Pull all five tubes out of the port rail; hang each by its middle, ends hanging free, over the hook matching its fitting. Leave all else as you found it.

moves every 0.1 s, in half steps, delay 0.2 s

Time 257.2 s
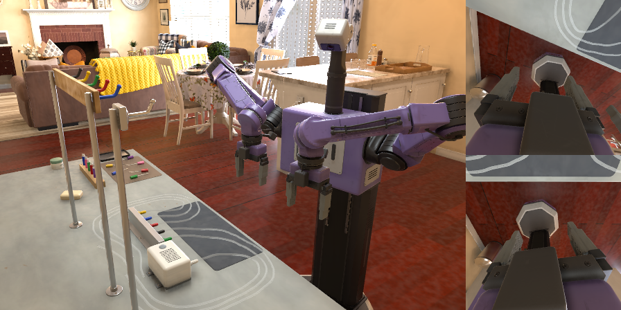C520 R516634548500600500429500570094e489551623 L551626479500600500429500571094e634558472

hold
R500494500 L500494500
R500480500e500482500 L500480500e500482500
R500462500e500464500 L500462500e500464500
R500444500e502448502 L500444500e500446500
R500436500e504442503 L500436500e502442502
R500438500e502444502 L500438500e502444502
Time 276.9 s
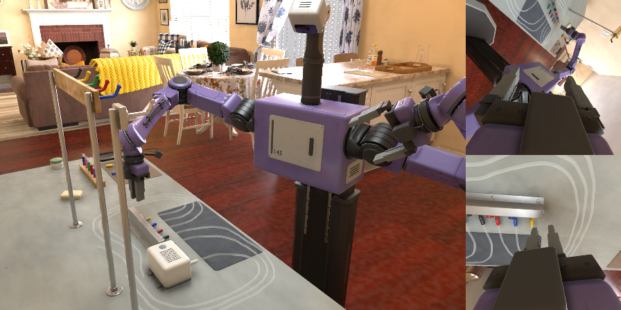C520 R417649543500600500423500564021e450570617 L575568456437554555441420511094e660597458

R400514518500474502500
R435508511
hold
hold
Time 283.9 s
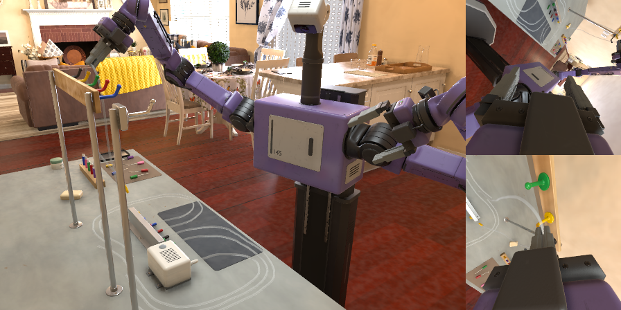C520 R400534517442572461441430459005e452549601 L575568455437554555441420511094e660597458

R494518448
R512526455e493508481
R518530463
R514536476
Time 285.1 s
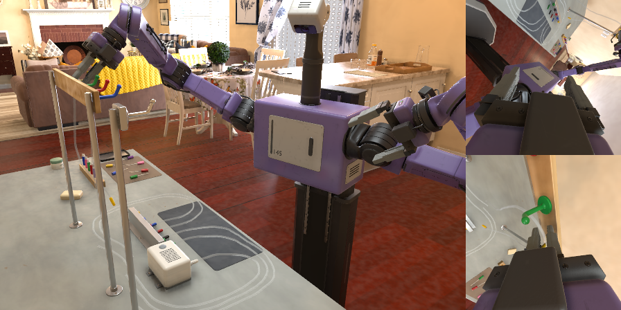C520 R398543505441571461442429460017e450550594 L575568455437554555441420511094e660597458

R591462564498500498500
R597474577499508494500e516498560
R595494585498518489500e516504560
R581518585499528484500
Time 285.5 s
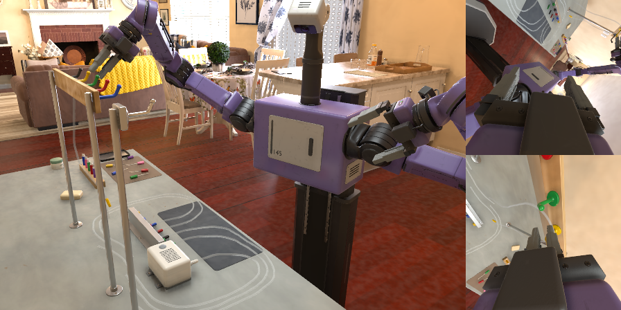C520 R409538513441570460442429460017e452549600 L575568455437554556441420511094e660597458

R565536582497534479500
R546556577498538475500
R529576572498540473500e501532543
R511598567496542473500e493550541
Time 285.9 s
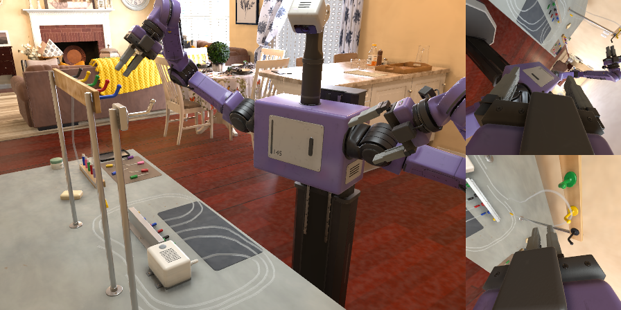C520 R422540526442574467431433471017e454551610 L575568455437554556441420511094e660597458

R495616564496542473500e489564541
R482630558498542473500
R475634555498542473500
R471634550498542473500
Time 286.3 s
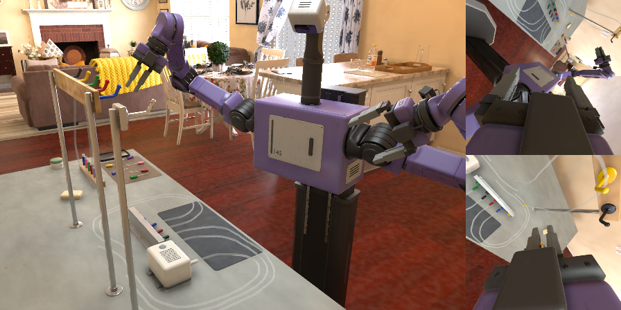C520 R424556537447581478418443490017e454558617 L575568455437554556441420511094e660597458

R470632548496542473500
R470632546496542475500
R470632546496542475500
R470632546496542475500
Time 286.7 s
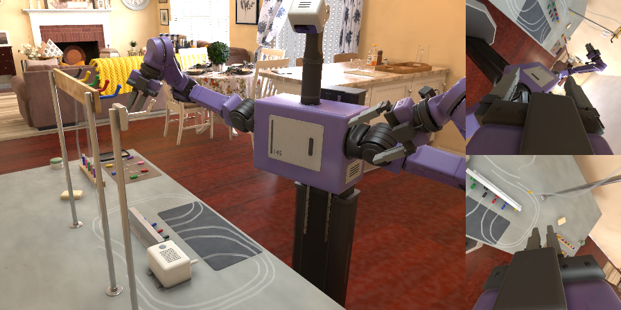C520 R419577545455588488411456511017e453569623 L575568455437554556441420511094e660597458

R472632546496544473500
R472630544496544473500
R472630544496544473500
R470630544496542475500
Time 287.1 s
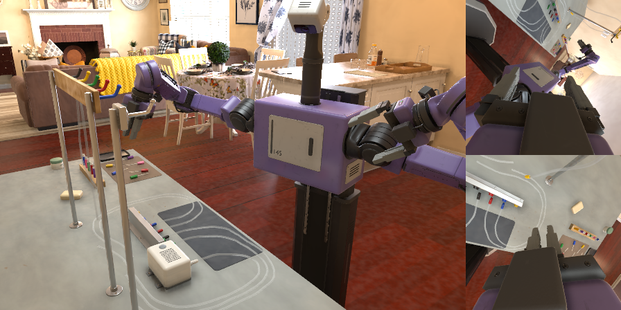C520 R414599552466594495411470533017e454581628 L575568456437554555441420511094e660597458

R470632544496542475500
R473632542496542475500
R477632539496542475500
R480632535496542475500
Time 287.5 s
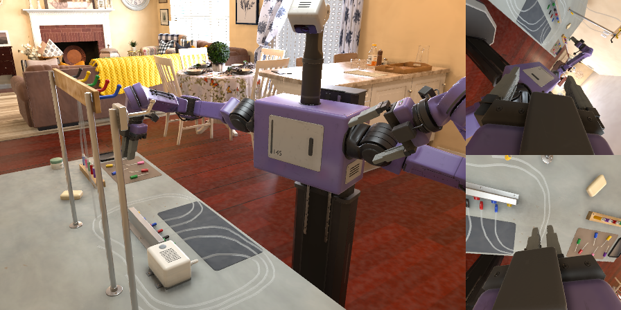C520 R409620559480598500418483554017e456589631 L575568455437554555441420511094e660597458

R483630530496542477500
R486616524497538479500
R489594516497530483500
R492560511498520489500
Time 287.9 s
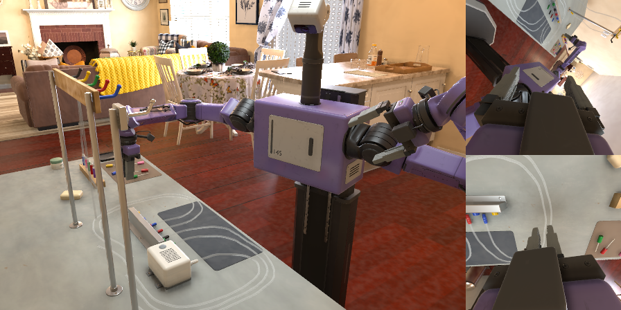C520 R406641565494600501431495573017e458593632 L575568456437554555441420511094e660597458

R497530506
hold
hold
hold
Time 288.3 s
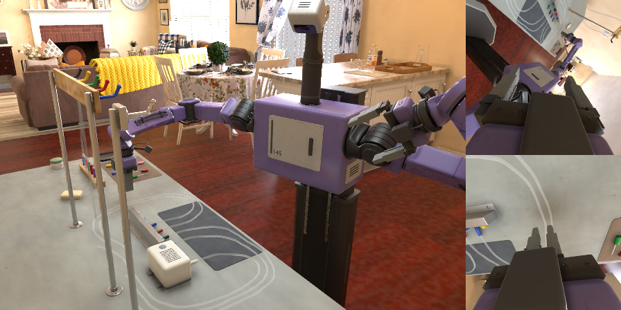C520 R405651566500600500440500580017e457592632 L575568455437554555441420511094e660597458

hold
R508520503500504500500
R515540509500506500500
R518562513500510500500
R518568513500508500500
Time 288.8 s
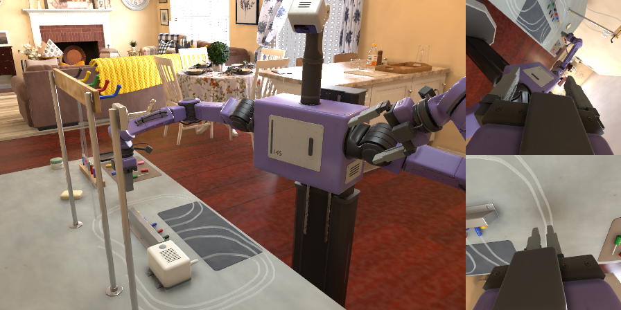C520 R405652566500600500440500580017e457593632 L575568455437554555441420511094e660597458

R513566508500506500500
R507558505
R502542502
R500528500
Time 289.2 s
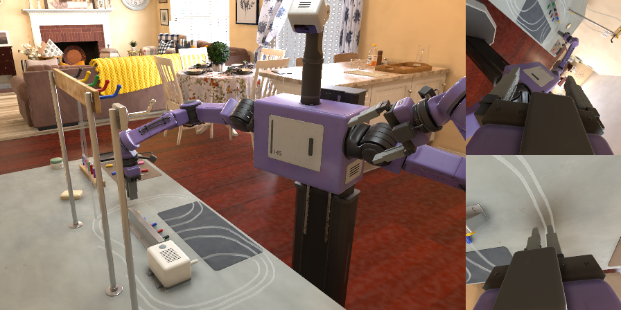C520 R408663568501600500444500583017e459595633 L575568456437554555441420511094e660597458

R500514500
hold
hold
R500502500500500500483
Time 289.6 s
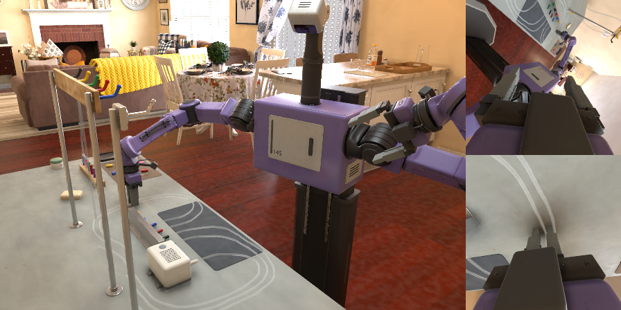C520 R408668569501600500444500583017e458595633 L575568455437554555441420511094e660597458

hold
hold
hold
R500498500
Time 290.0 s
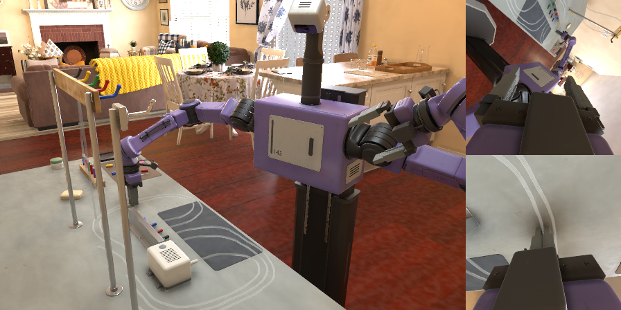C520 R408668569500600500444500583005e459595633 L575568455437554555441420511094e660597458

R500474500499494504500
R498442500501486508500
R498404498502476514500
R499378496505470517500
R504364488505466519500
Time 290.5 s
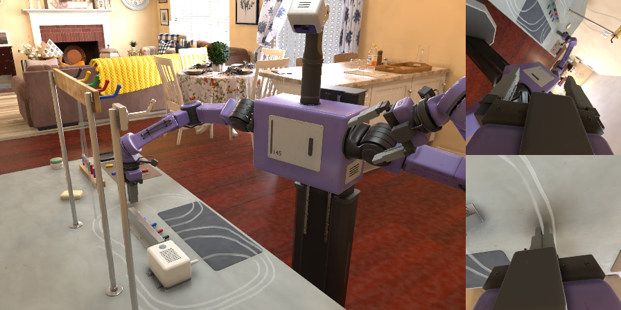C520 R408663569498600500441499581005e460596634 L575568455437554556441420511094e660597458

R505360481507466519500
R511360469505464521500
R517362460507464521500
R525364449505462521500
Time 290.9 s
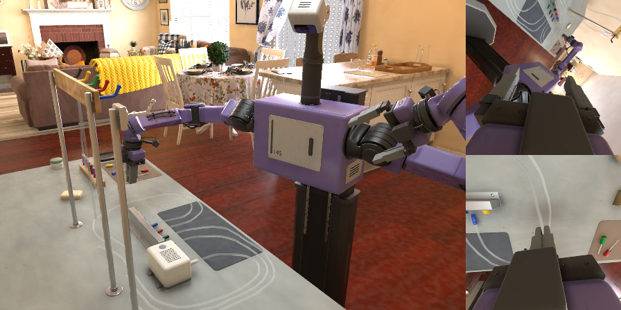C520 R408642566487599501428490569005e462598636 L575568456437554556441420511094e660597458

R530368442505464521500
R533374435505464519500
R536378429505464519500
R537380425505464519500
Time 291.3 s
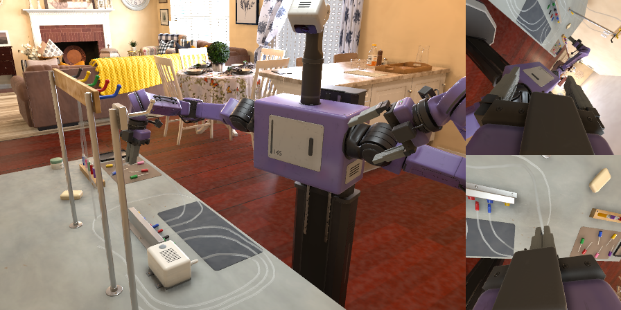C520 R412620559475597499417479552005e459592633 L575568456437554555441420511094e660597458

R539382423505464521500
R540384421503464521500
R542386420503464521500
R542388416503464519500
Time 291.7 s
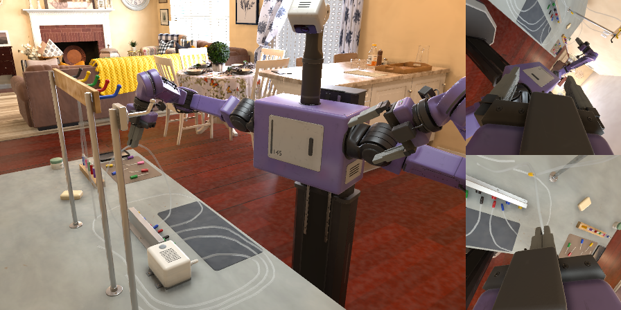C520 R418601547465594496412468534005e453581627 L575568455437554555441420511094e660597458

R543390412505464519500
R544392408505464521500
R546396406503464521500
R546398404503464521500
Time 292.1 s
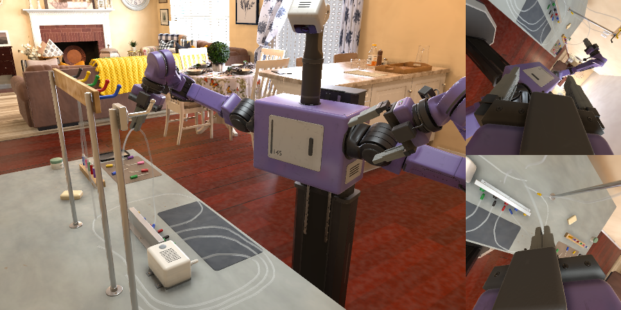C520 R425582533456589490411458516005e451566618 L575568456437554555441420511094e660597458

R547402402503464521500
R547404398503464521500
R550406395503464521500e516438417
R550410393503464521500e519446412
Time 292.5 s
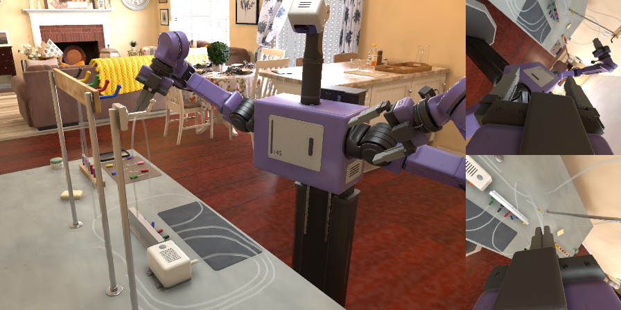C520 R432566518449584483415448497005e452552606 L575568456437554555441420511094e660597458

R551412391503464521500e521452408
R551416389503464521500e526458407
R551416389503464521500e528462405
R551418389501466520500
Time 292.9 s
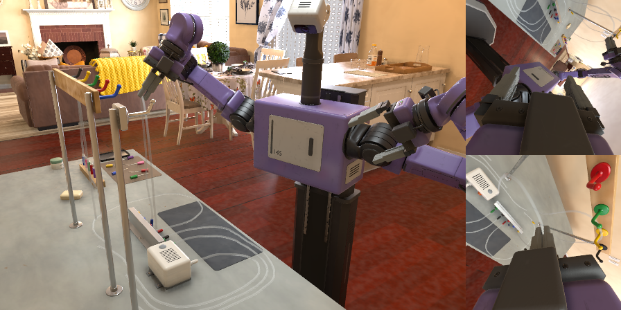C520 R441551501444579474423439480005e456542592 L575568455437554555441420511094e660597458

R548424394501466518500
R539436411501472516500
R530450432500478512500
R517468458499486508500
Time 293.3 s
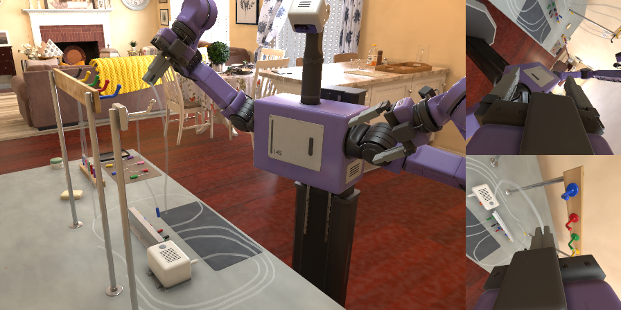C520 R449538483442574465435432465005e461535577 L575568455437554555441420511094e660597458

hold
hold
R498500500500500502500
hold
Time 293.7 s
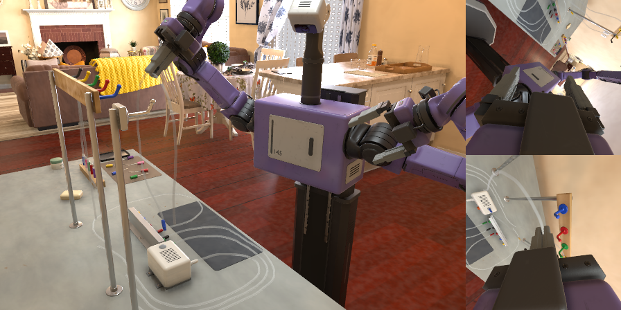C520 R452533476442571460441430460005e465533570 L575568455437554555441420511094e661597458

hold
hold
hold
hold
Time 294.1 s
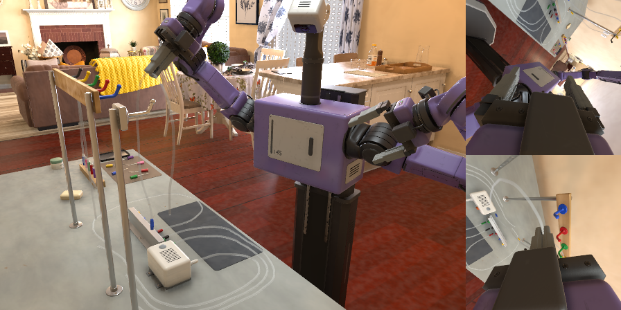C520 R452533476441571460442429460005e465533570 L575568455437554555441420511094e661597458

hold
hold
hold
R496498499 L500500500
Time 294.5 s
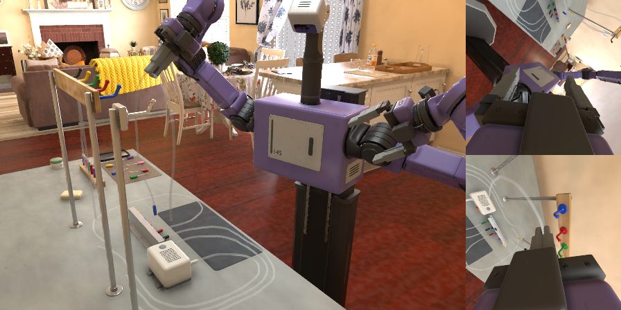C520 R452533476441571460442429460005e465533570 L575568455437554555441420511094e661597458

R476498486e495512483
R452498470e493518466
R431500454e494524452
R418502444
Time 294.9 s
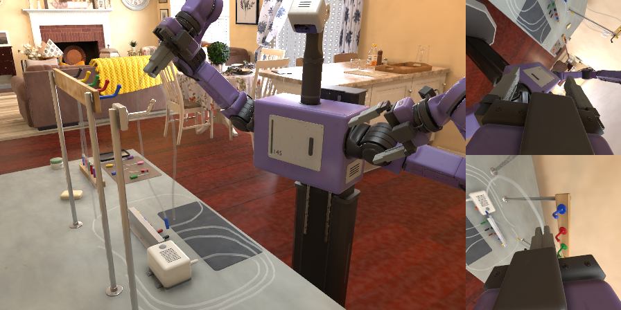C520 R451533475442571460442429460005e465534569 L575568456437554555441420511094e660597458

R416502443
R422502444
R438508445
R454514446
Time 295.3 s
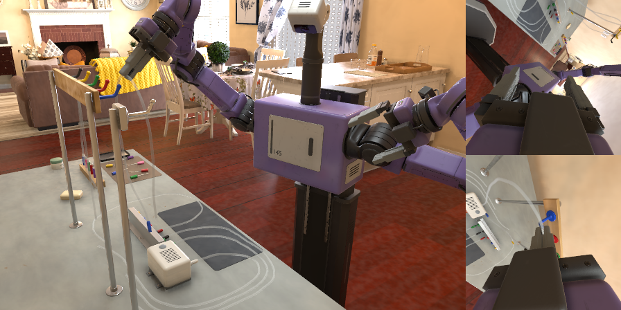C520 R438534466442571461441430460005e465537561 L575568455437554555441420511094e660597458

R478524448
R497534455e503520468
R507540471
R507542485500500500512
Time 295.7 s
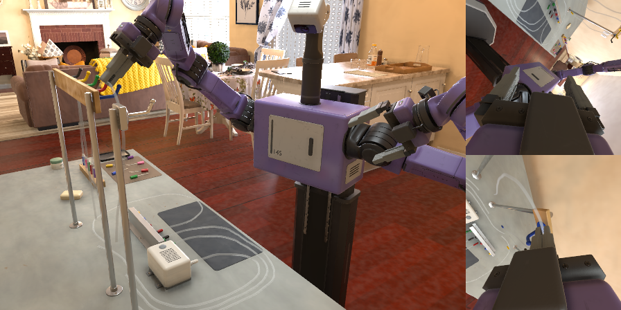C520 R431536458442571461441430460005e468540552 L575568455437554555441420511094e660597458

R503530496
R500518500
hold
hold
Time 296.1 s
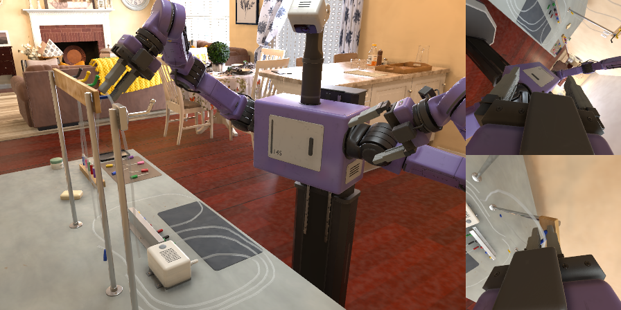C520 R432542455441571461442429460017e466542551 L575568455437554555441420511094e661597458

hold
hold
hold
hold
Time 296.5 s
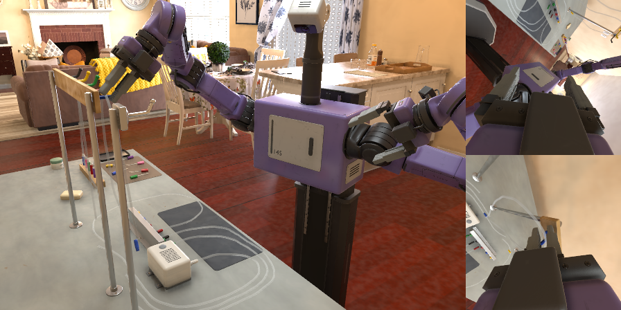C520 R432543455442571461442429460017e466543551 L575568455437554556441420511094e660597458

hold
hold
hold
hold
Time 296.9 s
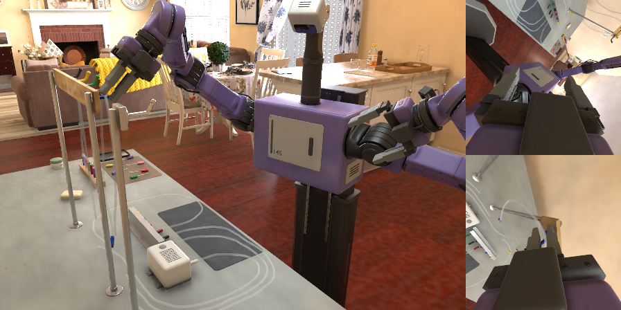C520 R432543455442571461441430460017e466543551 L575568455437554555441420511094e660597458

hold
hold
R522492516
R545480532
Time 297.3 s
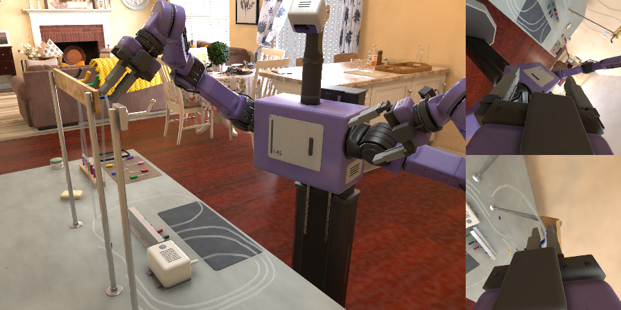C520 R432543455442571461441430460017e466543551 L575568455437554555441420511094e661597458

R571468550
R587464563e500468551
R588474580499506496500e500468563
R582490593499514492500e498468573
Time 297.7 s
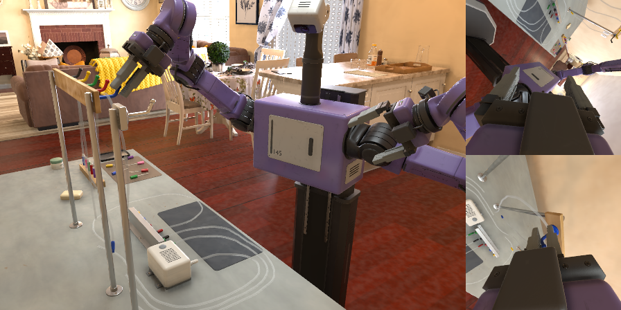C520 R439539460441571460442429460017e465540555 L575568455437554556441420511094e661597458

R566512604498524486500e499470581
R548530612497532481500e498474585
R531550617495538479500e493484590
R515564618496542477500e491492592
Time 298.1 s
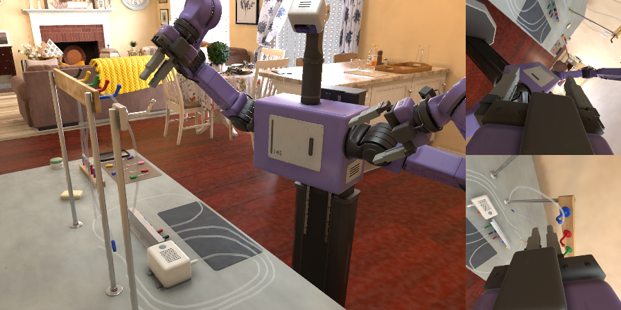C520 R452538474441572463436431466017e465535566 L575568455437554556441420511094e660597458

R499578615498542477500e482504592
R485588611498540477500e479518592
R474594607497538479500e473530591
R466600604497536479500
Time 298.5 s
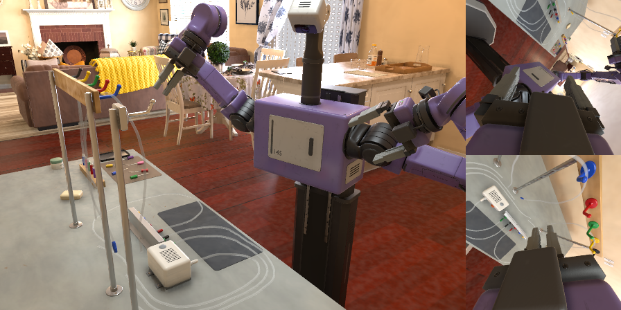C520 R454548493443578473423438484017e463533581 L575568455437554556441420511094e660597458

R465600602497536479500
R463602599496538477500
R461602597496538477500
R461602597496540477500e475572579
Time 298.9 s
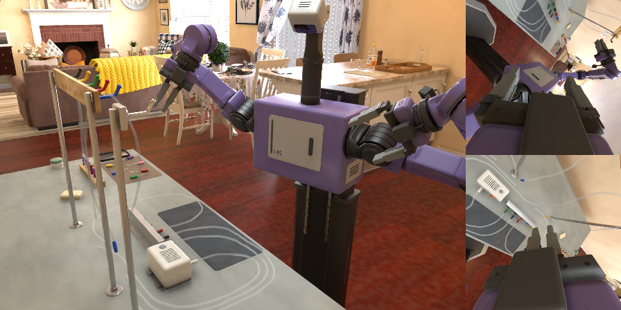C520 R449564509448583482415447501017e458539595 L575568455437554556441420511094e660597458

R461602597497538479500
R461602597497538479500e478594573
R462602595497538479500e482604572
R462602595495540479500e488614571
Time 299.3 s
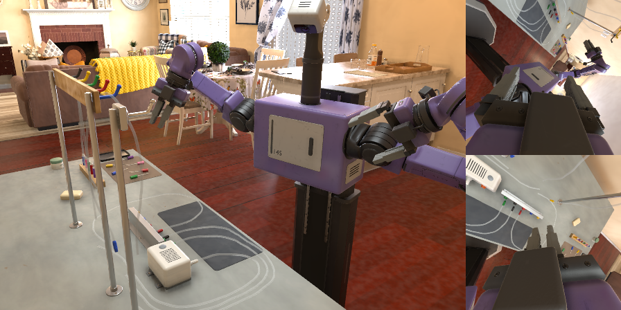C520 R443580524455589490412458521017e454550609 L575568455437554556441420511094e660597458

R462600595495540479500
R463602597495540479500
R463600597497540479500
R464602595497538479500
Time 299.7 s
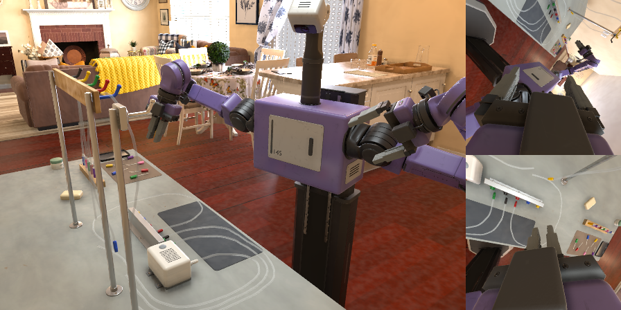C520 R437596540464593496414469540017e452567620 L575568455437554556441420511094e660597458

R464602593497538479500e541620558
R462602593495538479500e552614553
R462602595497540479500e559604548
R462602595497540479500
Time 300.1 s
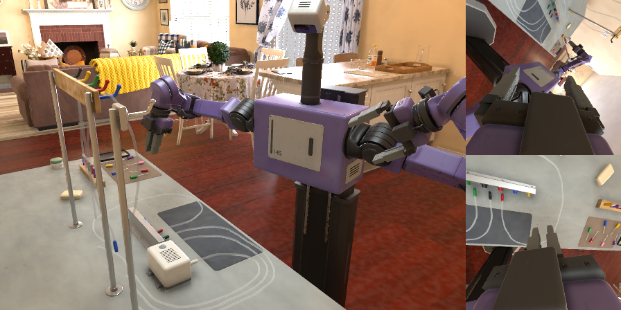C520 R431612554475597500421480558017e456588630 L575568455437554555441420511094e661597458

R467606590497540479500
R468610584495540479500
R471616578495540479500
R474616571497538481500
